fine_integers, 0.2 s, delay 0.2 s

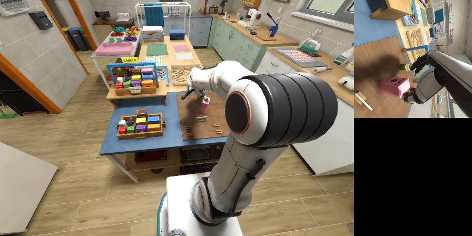R 649 -105 160, 9 -57 -82, 98 19 -2, 86, tips 21 12 177, 34 120 178, 9 120 178, -14 57 94, -30 56 84. Base. Camera 18 148 686, 64 -7 -76, -11 -99 0
64924,-10524,15979,16681,20312,-5475,8634,2136,1249,17671,3375,12001,17819,869,12024,17778,-1393,5713,9411,-2993,5566,8449,0,0,0

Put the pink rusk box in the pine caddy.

64779,-10970,16239,15696,21894,-4251,8634,2140,1258,17673,3375,12018,17820,868,12015,17778,-1403,5672,9407,-2955,5557,8456,-10,10,-1
